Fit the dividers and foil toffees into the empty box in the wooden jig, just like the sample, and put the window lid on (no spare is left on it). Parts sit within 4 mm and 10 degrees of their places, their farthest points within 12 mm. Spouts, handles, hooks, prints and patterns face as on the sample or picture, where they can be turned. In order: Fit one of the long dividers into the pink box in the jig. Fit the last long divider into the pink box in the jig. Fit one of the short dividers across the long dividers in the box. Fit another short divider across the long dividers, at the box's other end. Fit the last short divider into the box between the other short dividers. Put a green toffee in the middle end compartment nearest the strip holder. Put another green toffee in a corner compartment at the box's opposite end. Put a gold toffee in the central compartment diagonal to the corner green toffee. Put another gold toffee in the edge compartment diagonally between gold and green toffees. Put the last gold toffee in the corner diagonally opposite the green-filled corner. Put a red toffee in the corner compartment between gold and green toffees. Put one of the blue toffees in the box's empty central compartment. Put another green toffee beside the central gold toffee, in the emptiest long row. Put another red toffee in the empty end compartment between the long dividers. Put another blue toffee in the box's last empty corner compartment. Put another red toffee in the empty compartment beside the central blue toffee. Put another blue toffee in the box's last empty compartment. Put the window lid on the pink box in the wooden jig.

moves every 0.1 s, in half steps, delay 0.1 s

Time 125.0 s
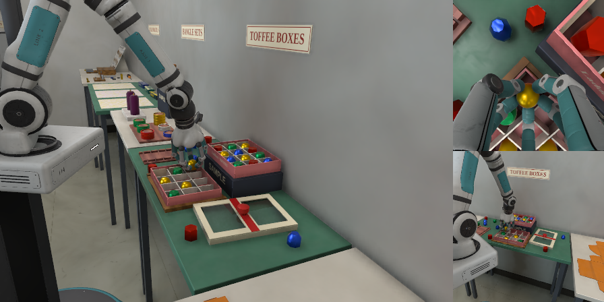C520 R469604508511595528526525407027t500478647i521493646m512517647r487518646l479493646e399467469

Rt500502499i498500499m498498499r501498499l502501499
R498500498t500499500i501500500m500501500r500501500l499500500
Rm500501500r500501500
Rt500499500i501500500m501501500r500501500
Rr499501500l499500500
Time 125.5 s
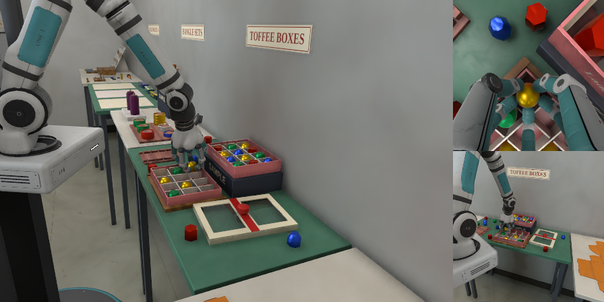C520 R469606509511595528526525407031t500476647i522493646m513518648r486519647l477492647e400468469

Rt500497500i503499500m502502500r498502500l497499500
Rt500496499i505498499m502503499r498503499l496498499
Ri504498500r499502500l497499500
Ri503499500l499500500
Ri500500501m501502500
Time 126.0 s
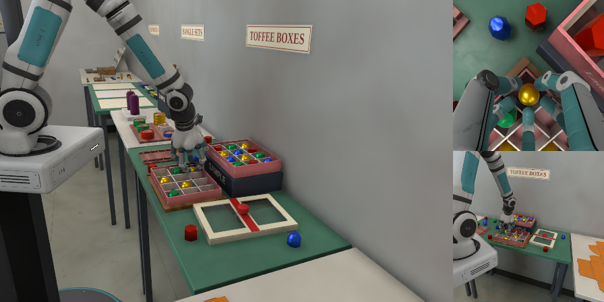C520 R469606509511595528526525407038t500472646i526492646m516521647r484522647l473491647e400468469

Ri500500501
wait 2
R499488492
R499476480500502500500t500499501i501500500m501501500r499501500l499499500
R501466454500506500500
R501464430502508500500t500499500
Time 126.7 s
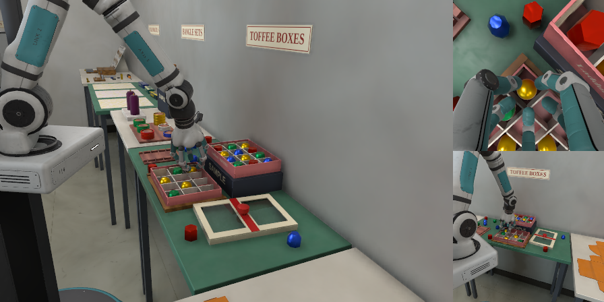C520 R469604507511595528525525406039t500472646i526492647m516523647r484522647l474491647e398467468

R502476410500512500500l499500500
R503490398500514500500
R505498393500514500500
R505500391498514500500
R505500391498514500500
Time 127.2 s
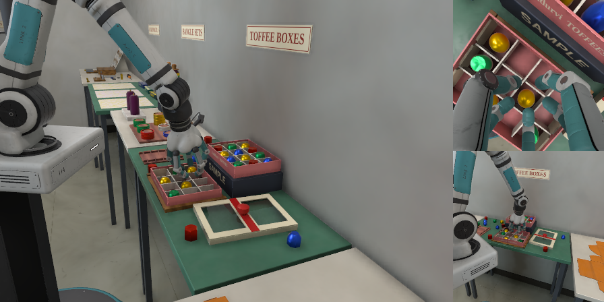C520 R470599480515595528514526404042t500471646i527491647m517523647r483523647l472491647e392464459

R505500391498514500500
R505500391498514500500
R505500391498514500500
R505500391500514500500
R505500393500514500500
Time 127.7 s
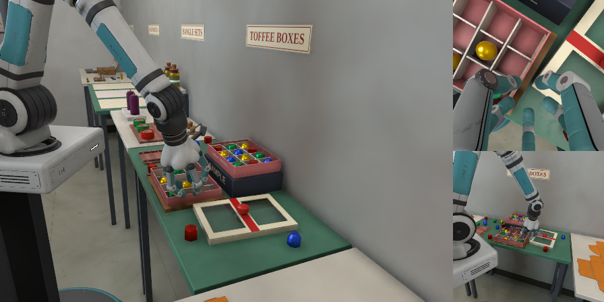C520 R472599450518595525501525403042t500471646i527491647m517523647r483523647l472491647e393465452

R507498393498514500500
R505498395498514500500
R503500404498512500500
R503502420498510500500
R502506448
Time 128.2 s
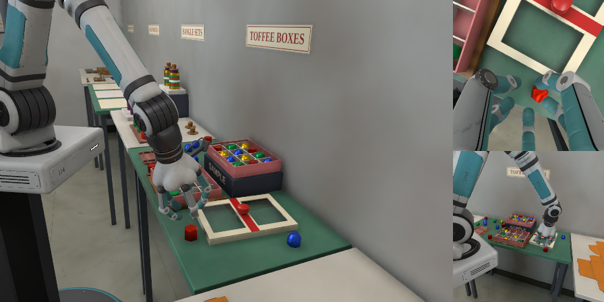C520 R474599422521595523489526404042t500471646i527491647m517523647r483523647l472491647e396467442

R500510474498504500500
hold
hold
R498498500
hold
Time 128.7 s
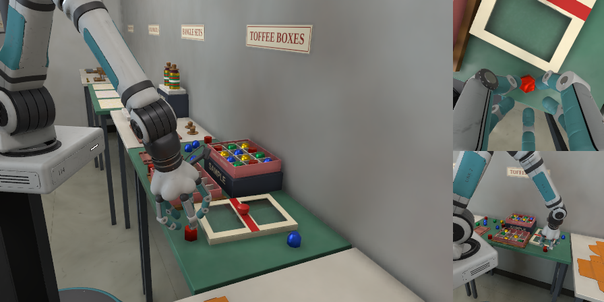C520 R474601417521595521486525404042t500471646i527492647m517523647r483523647l472491647e399468439

R498502500
R500512504500498498500
R503524508500496498500
R503534510500496500500
R505536508
R504526506
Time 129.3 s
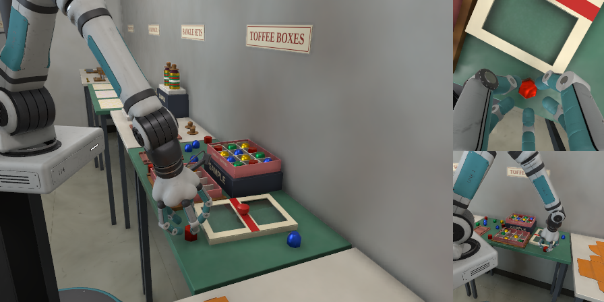C520 R475606418521595522489525404042t500471646i527492647m517523647r483523647l472491647e402470438

R502516504
hold
hold
R498498500t500501500i498500500m498498500r501498500l502501500
Rt500505500i495501500m496495500r503495500l505502500
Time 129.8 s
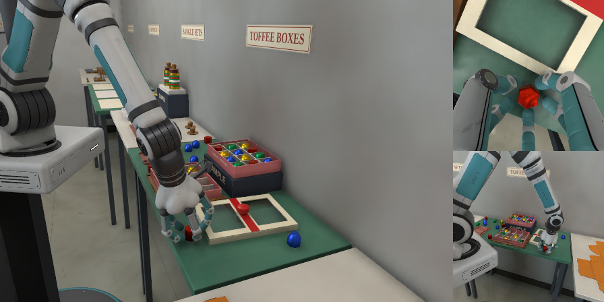C520 R476610419521595522489525404042t500471646i527492647m517523647r483523647l472491647e405472437

Rt500508500i492503500m494492500r505493500l508503500
Rt500510501i490503500r507491500l510503500
Rt500505500i495502499m496495499r504495499l506502499
Rt500501499m498497498r502497498l503501498
Rt500504496i493502495m495493495r505493495l507502495
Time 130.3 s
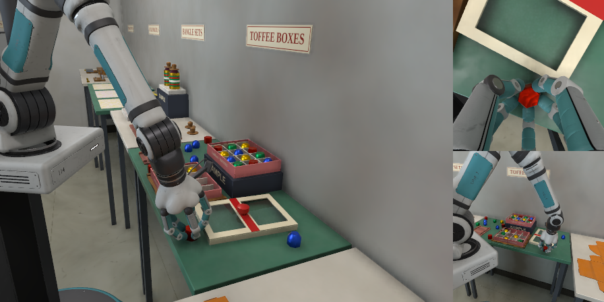C520 R476610419521595522489525404028t500478648i521493648m513518648r487518648l478493648e405472437

Rt500507496i490503494m493491494r506491494l510503494
Rm494492495
Ri491503496
hold
hold
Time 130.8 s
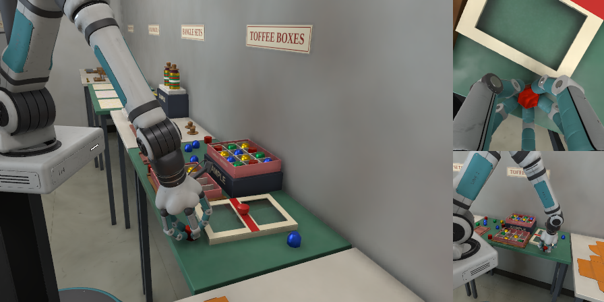C520 R476610419521595522489525404026t500478646i520493646m512517646r487517647l479493646e405472437

hold
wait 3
R494488506500496500500
R491476515500488500500
R484454533500476500500
R480440554500462500500
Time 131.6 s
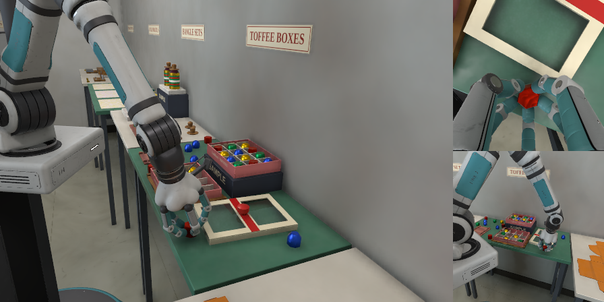C520 R475608421520595523493525403026t500478646i520493646m512517646r487517647l479493646e403471438

R473448570500450500500
R469468580502442500500
R468486582502440500500
R466494583500440500500
R468498582500440500500
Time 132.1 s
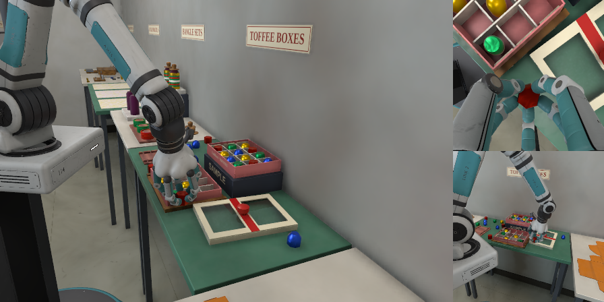C520 R467597440508595529537524410026t500478646i520493646m512517646r487517647l479493646e395466447

R468498584502440500500
R468500584502440502500
R466498585502440502500
R468498582500440500500
R468498582500440500500
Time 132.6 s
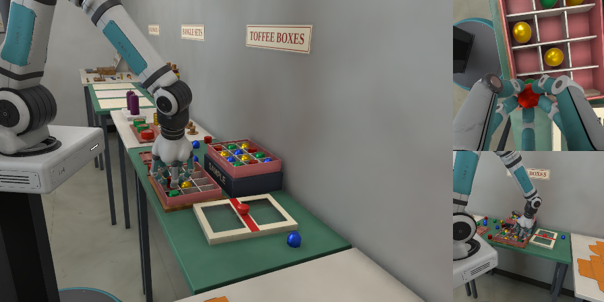C520 R458597463490595529580525445026t500478646i520493646m512517646r487517647l479493646e393465454

R468498584502440500500
R466498585502440500500
R466500583502440500500
R467506580502444500500
R473520568502452500500
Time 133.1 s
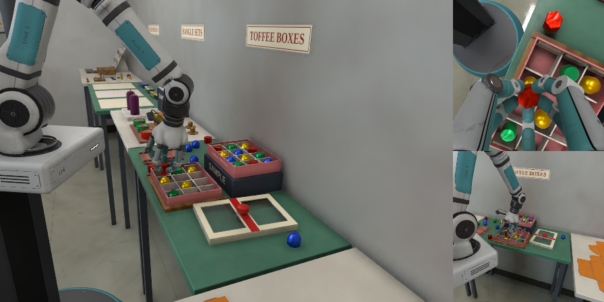C520 R449597487477595519597524498026t500478646i520493646m512517646r487517647l479493646e393465462

R479532552502464500500m495493496r505491495l510502495
R488530527500478500500
R495520510
R496508500502498500500
R498500498
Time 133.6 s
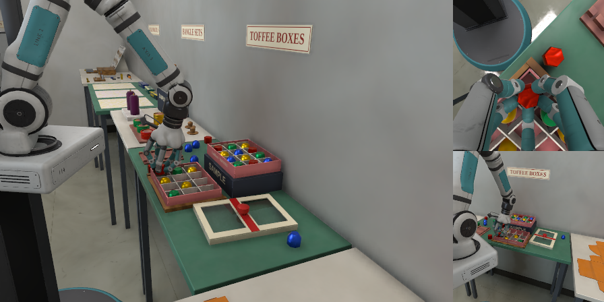C520 R444604499472595511593524526026t500478646i520493646m512517646r487517647l479493646e399467469

hold
hold
hold
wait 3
R500504496
R502510496t500506497i494502497m497495498r504494497l507502497
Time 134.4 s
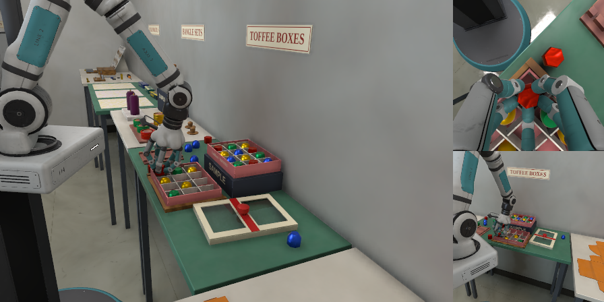C520 R444605499472595511593524527026t500478646i520493646m512517646r487517647l479493646e399467469

Rt500502499i498501499m499498499r501498499l503501499
Rt500499500i501500500m500501500r500501500l499500500
hold
Rt500499500i501500500m500501500r499500500
Rt500498500m501501500r499500500l499499500
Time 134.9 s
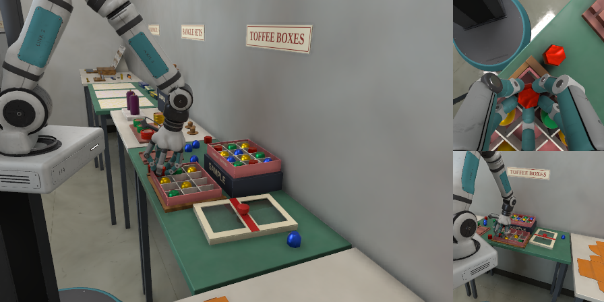C520 R445606498472595511593524527029t500477647i521493647m513518647r486518647l477493647e400468469

Rt500496500i503499500m502502500r498502500l497499500
Rt500495500i503499500m502503499r498503499l496498499
Rt500498500i504498500m503503500l498499500
Ri503499500
Rr499502500
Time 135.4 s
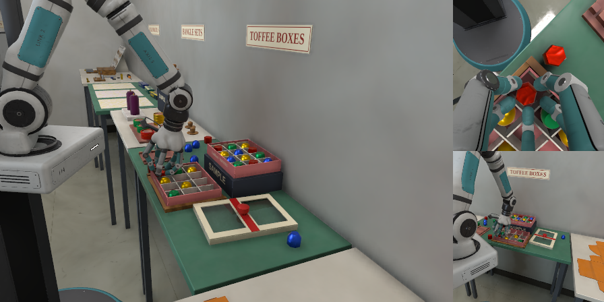C520 R445606498472595511593524527037t500472647i525492647m515521646r484521646l474491646e400468469

Rm501501500
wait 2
R498490500500498500500
R500478504498492500500t500498500i501500500m501501500r499501500l498500500
R505468514496480498500
R510466523494466498500m501501500
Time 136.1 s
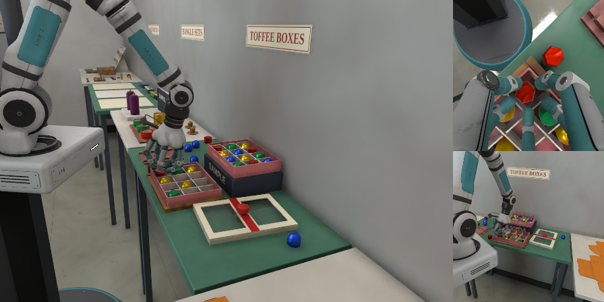C520 R445603499472595509592525531040t500472647i526491647m516522647r483523646l474491647e399468469

R514478531494454496500
R516492535492448497500
R517496537492446495500
R517498537494444494500
R517498537493444492500
